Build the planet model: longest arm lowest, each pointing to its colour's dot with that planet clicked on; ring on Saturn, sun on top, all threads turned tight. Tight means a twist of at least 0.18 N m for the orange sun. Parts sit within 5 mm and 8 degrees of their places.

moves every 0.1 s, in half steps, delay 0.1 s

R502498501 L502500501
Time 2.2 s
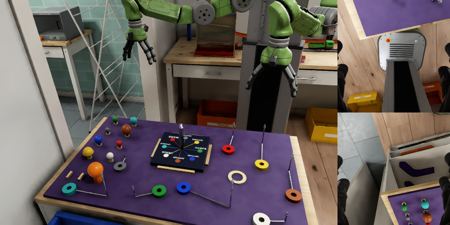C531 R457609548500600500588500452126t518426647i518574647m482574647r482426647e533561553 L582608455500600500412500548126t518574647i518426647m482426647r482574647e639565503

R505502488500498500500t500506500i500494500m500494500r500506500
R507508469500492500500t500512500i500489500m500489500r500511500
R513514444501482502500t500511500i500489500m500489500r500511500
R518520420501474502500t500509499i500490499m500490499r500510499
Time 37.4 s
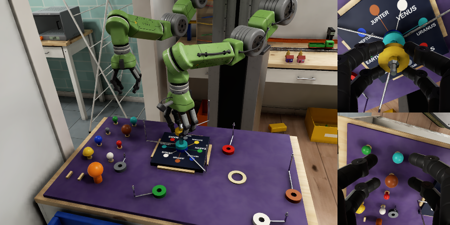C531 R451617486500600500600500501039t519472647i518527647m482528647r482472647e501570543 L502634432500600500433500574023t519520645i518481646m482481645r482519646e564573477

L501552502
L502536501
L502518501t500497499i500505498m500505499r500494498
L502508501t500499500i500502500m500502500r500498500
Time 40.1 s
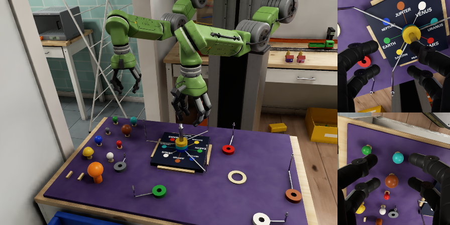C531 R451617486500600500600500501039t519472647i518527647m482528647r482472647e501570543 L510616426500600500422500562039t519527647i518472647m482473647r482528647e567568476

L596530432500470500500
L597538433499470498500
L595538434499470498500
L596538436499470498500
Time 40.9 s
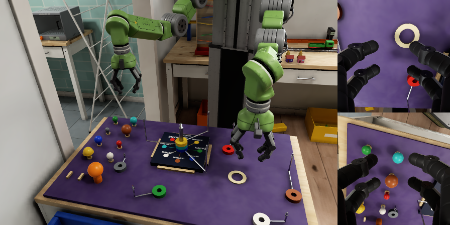C531 R451617486500600500600500501039t519472647i518527647m482528647r482472647e501570543 L554631394500600501402500521039t519527647i518472647m482473647r482528647e580573468

L592538437498480499500
L581532444498484499500
L569526452498488501500
L550518466
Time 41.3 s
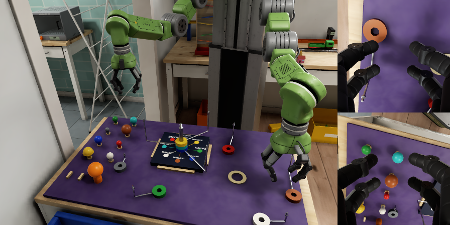C531 R451617486500600500600500501039t519472647i518527647m482528647r482472647e501570543 L573639381500600501400500506039t519527647i518472647m482473647r482528647e584573458

L531512478498498499500
L514504492
hold
L501498502
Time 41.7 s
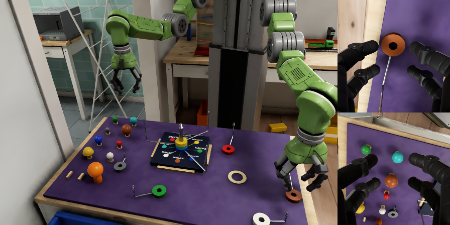C531 R451617486500600500600500501039t519472647i518527647m482528647r482472647e501570543 L579642377500600501400500505039t519527647i518472647m482473647r482528647e587572453

hold
L501502502
L501524502
L501546502
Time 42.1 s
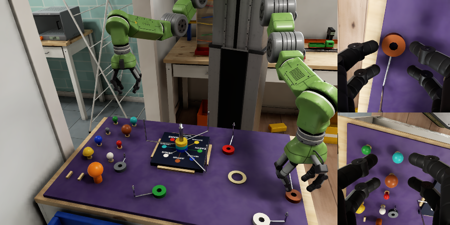C531 R451617486500600500600500501039t519472647i518527647m482528647r482472647e501570543 L579642377500600500400500505039t519527647i518472647m482473647r482528647e587572453

L501550502
L501540502t500497500i500504500m500503500r500497500
L501524502t500491500i500509500m500508500r500492500
L499510502t500497500i500502499m500502500r500497500
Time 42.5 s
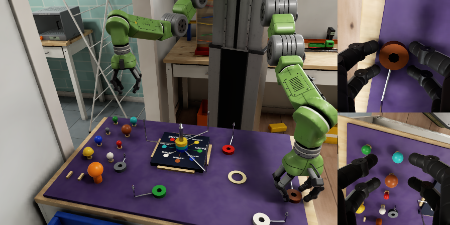C531 R451617486500600500600500501039t519472647i518527647m482528647r482472647e501570543 L579653377500600501400500505035t519525647i518474647m482474647r482526647e587574452

L499502502t500495498i500508497m500507498r500493498
Lt500493498i500512497m500511497r500489497
Lm500511497
L501498502
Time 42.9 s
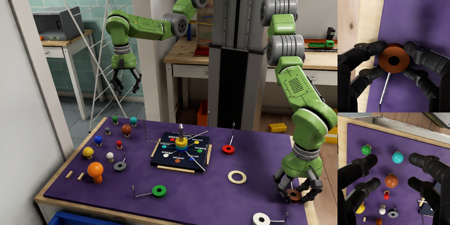C531 R451617486500600500600500501039t519472647i518527647m482528647r482472647e501570543 L579653377500600500400500505022t519519646i518481646m482481646r482520646e587574452

Lm500507498
Li500508497
L501496502
L501484502
L497470505500496500500
L477456520500476500500
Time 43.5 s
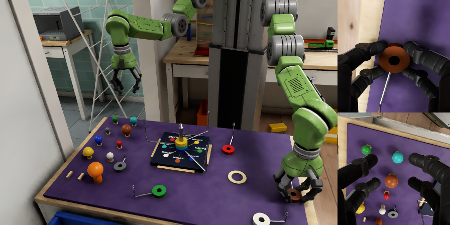C531 R451617486500600500600500501039t519472647i518527647m482528647r482472647e501570543 L579652377500600500400500505022t519519646i518482646m482481646r482520646e587574452

L454444535500454500500
L437446548500436500500
L428456553500426500500
L430466552502420499500
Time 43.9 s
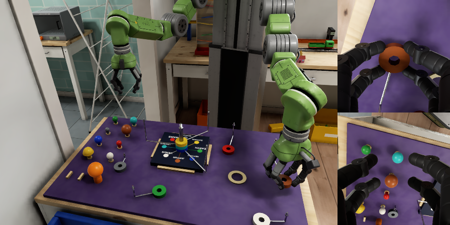C531 R451617486500600500600500501039t519472647i518527647m482528647r482472647e501570543 L571642383500600499403500474022t519519646i518482646m482481646r482520646e584575459

L433470549502418499500
L438474546501418502500
L440476543501420502500
L444476542502420499500
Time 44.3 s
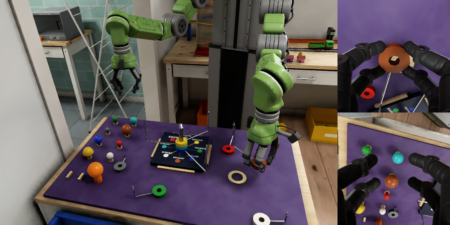C531 R451617486500600500600500501039t519472647i518527647m482528647r482472647e501570543 L556635393500600499435500424022t519519646i518482646m482481646r482520646e581578467

L444476542502420499500
L446476541501420502500
L446476541501418502500
L447476541500418500500
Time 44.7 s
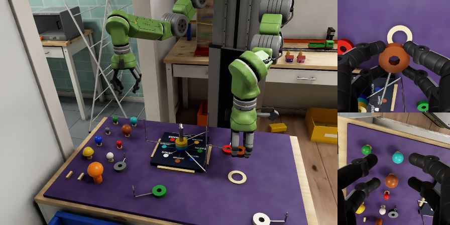C531 R451617486500600500600500501039t519472647i518527647m482528647r482472647e501570543 L543630402500600500490500401022t519519646i518482646m482481646r482520646e578579471

L446476541500420500500
L444476542501420502500
L442476542502420501500
L440474545502420501500
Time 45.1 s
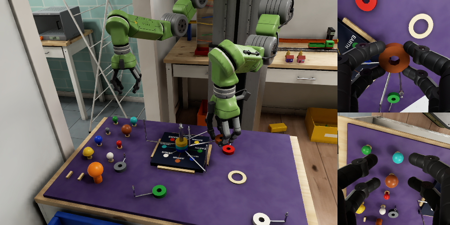C531 R451617486500600500600500501039t519472647i518527647m482528647r482472647e501570543 L531625411500600499549499413022t519519646i518482646m482481646r482520646e574580473

L437472548500420500500
L431470550500420500500
L428472553501422502500
L430478552501434502500e465492502
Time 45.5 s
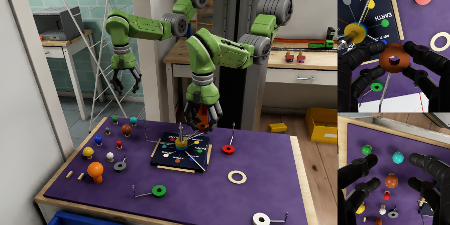C531 R451617486500600500600500501039t519472647i518527647m482528647r482472647e501570543 L517619421501600500590499456022t519519646i518482646m482481646r482520646e568579474

L437486548501450502500e470488503
L456500536501470502500e478494502
L475510520501488502500t499494498e489500503
L490510509
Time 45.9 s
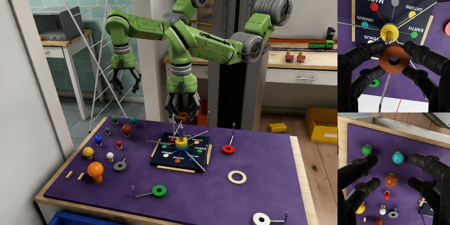C531 R451617486500600500600500501039t519472647i518527647m482528647r482472647e501570543 L504617430500600500600500492022t519519646i518482646m482481646r482520646e562578475

hold
hold
hold
L502498501500500500500
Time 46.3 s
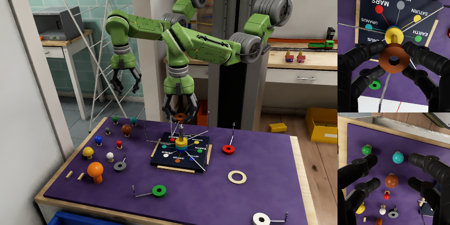C531 R451617486500600500600500501039t519472647i518527647m482528647r482472647e501570543 L502618432500600500600500494022t518519646i518482646m482481646r482520646e561578476

L502502501
L500516500500496500500
L500532500500492500500
L500536500500492500500
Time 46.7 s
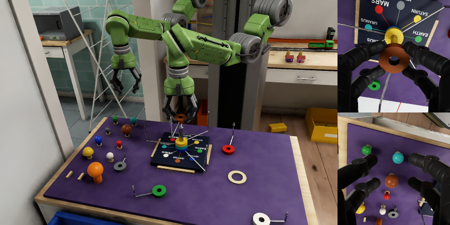C531 R451617486500600500600500501039t519472647i518527647m482528647r482472647e501570543 L502620432500600500600500495022t518519646i518482646m482481646r482520646e561579476

L502534501
L502530501
L502530501
L502534501
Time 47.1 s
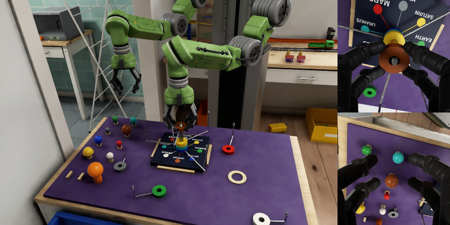C531 R451617486500600500600500501039t519472647i518527647m482528647r482472647e501570543 L502628432500600500600500499022t518519646i518482646m482481646r482520646e562582476

L501540502
L500542500
L501540502
L502528501
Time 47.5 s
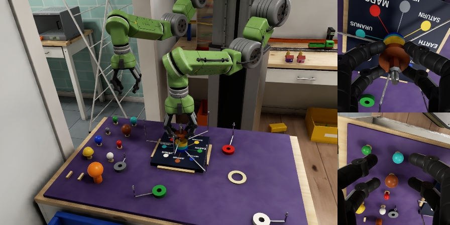C531 R451617486500600500600500501039t519472647i518527647m482528647r482472647e501570543 L502637432501600500600499499021t518519646i518482646m482481646r482520646e563584477

L502516501t500495498i500506498m500504499r500494498
L502506501t500498500i500502500m500502500r500498500
L502504501t500501500i500499500m500499500r500501500
Lt500501500i500499500m500499500r500501500
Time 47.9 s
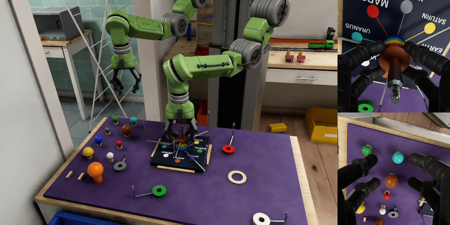C531 R451617486500600500600500501039t519472647i518527647m482528647r482472647e501570543 L502641432500600500600500499022t519520646i518482646m482481646r482520646e563584477

Lt500502500i500498500m500498500r500502500
Lt500502500i500498500m500497500r500502500
Lt500506500i500494500m500494500r500505500
Lt500506500i500493500r500505500
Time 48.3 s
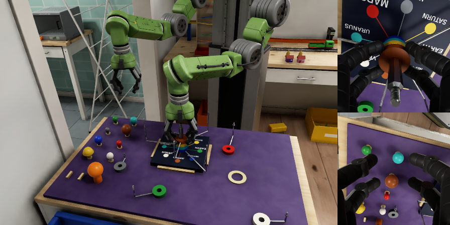C531 R451617486500600500600500501039t519472647i518527647m482528647r482472647e501570543 L502641432500600500600500499027t519522646i518479646m482479646r482523646e564585477

Lt500504500
Lt500501500
Lm500499500
hold
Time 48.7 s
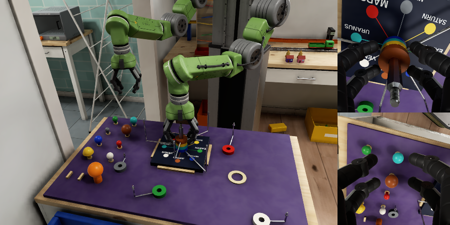C531 R451617486500600500600500501039t519472647i518527647m482528647r482472647e501570543 L502641432500600500600500499039t519528647i518473646m482473646r482528646e564585477

hold
L501474502
L501446502500502500500
L502420499500508500500
L506406500500518500500
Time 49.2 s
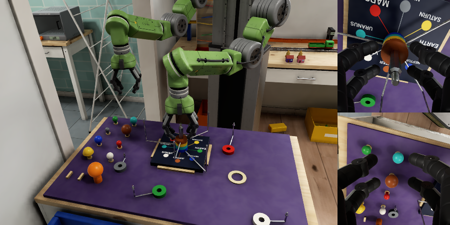C531 R451617486500600500600500501039t519472647i518527647m482528647r482472647e501570543 L502634432500600500600500497039t519528647i518473646m482473646r482528646e563584477

L531412499500526500500
L560438499500532500500
L589492498501536498500
L608540497501538498500
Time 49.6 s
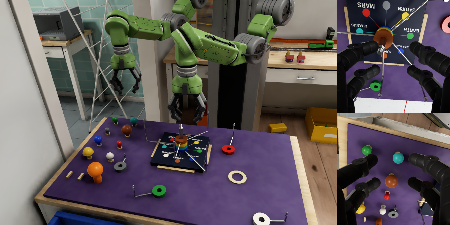C531 R451617486500600500600500501039t519472647i518527647m482528647r482472647e501570543 L510618431499600499597501477039t519528647i518472646m482473646r482528646e566580477

L614562497501538498500
Re499502498 L612566498499536498500e569516548
L598562498500530500500
L579558499500522500500
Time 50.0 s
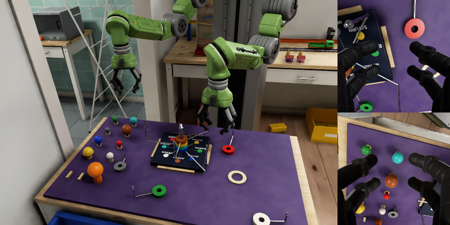C531 R451617486500600500600500501039t519472647i518527647m482528647r482472647e501570543 L534631430500600500587500451039t519528647i518472646m482473646r482528646e581584487

L550550500499512498500
L523536501
L507520502
hold
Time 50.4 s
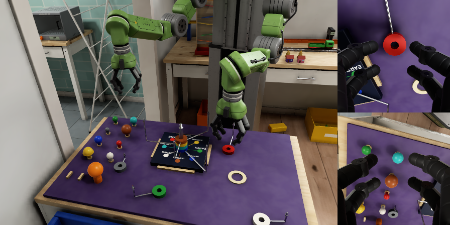C531 R451617486500600500600500501039t519472647i518527647m482528647r482472647e501570543 L543641430500600501583500445039t519528647i518472646m482473646r482528646e587587492

hold
hold
Re498508499 L502524501e501518502
L502550501
L502552499500502500500
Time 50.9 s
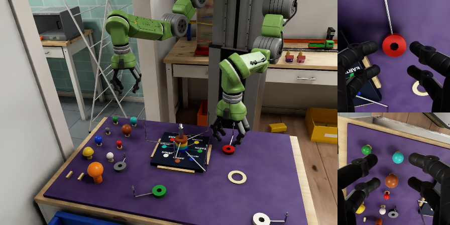C531 R451617486500600500600500501039t519472647i518527647m482528647r482472647e500571543 L543643430500600500583500445039t519528647i518472646m482473646r482528646e588588493

L500538500t500497500i500502500m500502500r500498500
L502526501t500492500i500507500m500507500r500492500
L502512501t500489500i500511500m500511500r500489500
Lt500498500i500503500m500503500r500497500
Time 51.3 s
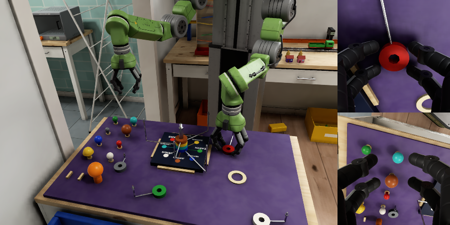C531 R451617486500600500600500501039t519472647i518527647m482528647r482472647e500571543 L543653430500600501583500444033t519524647i518475646m482475646r482525646e588591493

Lt500496498i500507498m500507498r500493498
L501500502t500496498
Lt500494498
Lt500495499i500505499
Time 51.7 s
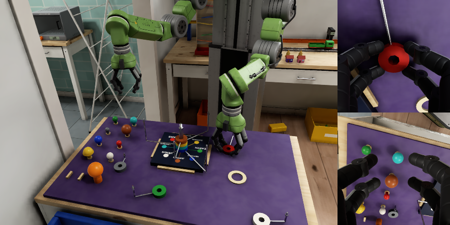C531 R451617486500600500600500501039t519472647i518527647m482528647r482472647e500571543 L543653430500600500583500444024t519520646i518480646m482480646r482520646e588591493

hold
Lm500506499
L501486502i500506499
L501468502500498500500
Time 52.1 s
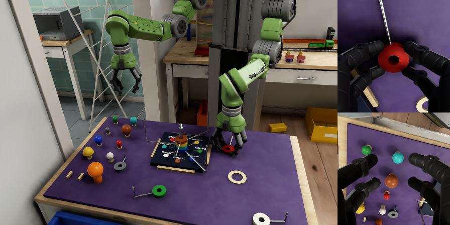C531 R451617486500600500600500501039t519472647i518527647m482528647r482472647e500571543 L543653430500600500583500444023t519519646i518480646m482480646r482519646e588591493

L502436501500486500500
L500404500500472500500i500506498m500507498r500494499
L490386501500458500500t500494498i500508497m500508497r500493498
L475382501500448500500m500509497r500492498
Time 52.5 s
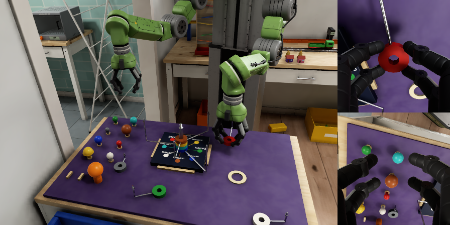C531 R451617486500600500600500501039t519472647i518527647m482528647r482472647e500571543 L543640430500600500588500453023t519519646i518480646m482481646r482519646e588589492

L447398503500442500500
L415422502502438499500
L390456504502440499500t499494498
L380484504500444500500
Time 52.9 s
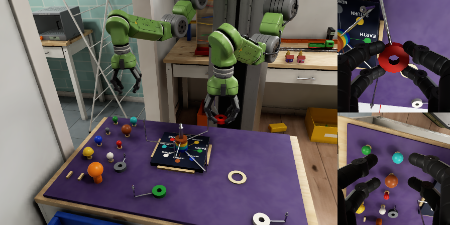C531 R451617486500600500600500501039t519472647i518527647m482528647r482472647e500571543 L532619431500600500600500493022t519519646i518481646m482481646r482519646e580582485

L389500506500454500500
L406504507501466502500
L431504506501480502500
L456500505499490502500
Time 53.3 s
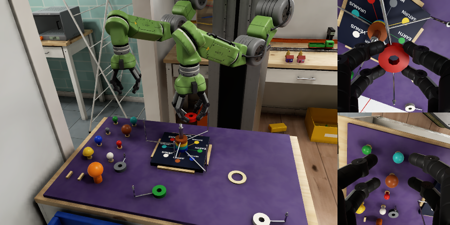C531 R451617486500600500600500501039t519472647i518527647m482528647r482472647e500571543 L508618431501600500596499528022t519519646i518481646m482481646r482519646e564581476

L480500504
hold
hold
L504498499
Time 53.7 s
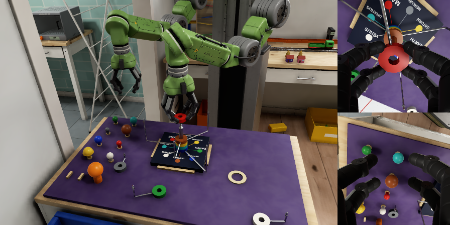C531 R451617486500600500600500501039t519472647i518527647m482528647r482472647e501571543 L502618432501600500595499533022t519519646i518481646m482481646r482519646e560581475

hold
hold
hold
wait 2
L502516499500502500500
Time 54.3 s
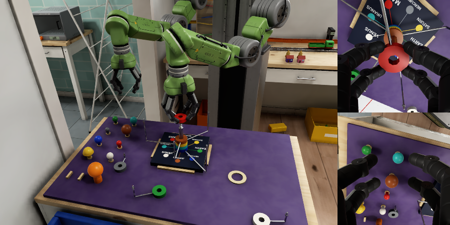C531 R451617486500600500600500501039t519472647i518527647m482528647r482472647e500571543 L502618432500600500595500532022t519519646i518481646m482481646r482519646e560581475

L502532499500504500500
L502536501
L502532501
L501530502
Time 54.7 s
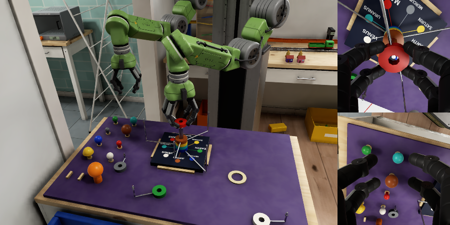C531 R451617486500600500600500501039t519472647i518527647m482528647r482472647e500571543 L502624431501600500595499531022t519519646i518481646m482481646r482519646e561583475

L502532501
L502542501
L502548501
L502538501
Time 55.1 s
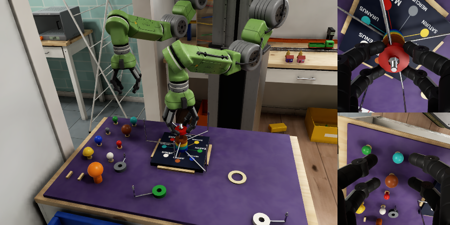C531 R451617486500600500600500501039t519472647i518527647m482528647r482472647e500571543 L502632431501600500595499531022t519519646i518481646m482481646r482519646e562586476

L502520499t500495498i500506498m500506498r500494498
L502506499t500498499i500502499m500502499r500498499
L502502501t500501500i500499500m500499500r500501500
Lt500501500i500499500m500499500r500501500
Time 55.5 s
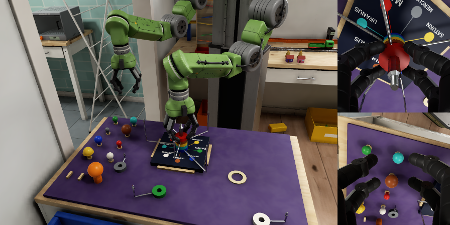C531 R451617486500600500600500501039t519472647i518527647m482528647r482472647e500571543 L502637431500600500595500531023t519519646i518481646m482481646r482520646e563587477

Lt500502500i500498500m500498500r500502500
Lt500503500i500497500m500497500r500502500
Lt500506500i500494500m500494500r500506500
Lt500506500i500494500
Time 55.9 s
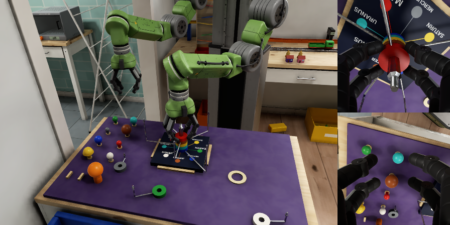C531 R451617486500600500600500501039t519472647i518527647m482528647r482472647e500572543 L502638431500600500595500531028t519522646i518478646m482479646r482522646e563587477

Lt500504500
Li500498500
Li500499501m500499501
Li500500501
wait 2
R522498496500494500500 L502476501
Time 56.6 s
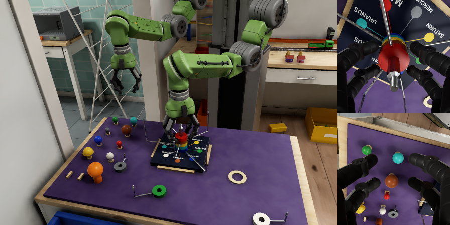C531 R451617486500600500600500501039t519472647i518527647m482528647r482472647e500571543 L502638431500600500595500531039t519528646i518472647m482473647r482527646e563587477

R542498487500488500500 L502450501
R559498482500480500500 L502434501
R565498481500476500500 L502432501
R556500483500482500500 L500436500
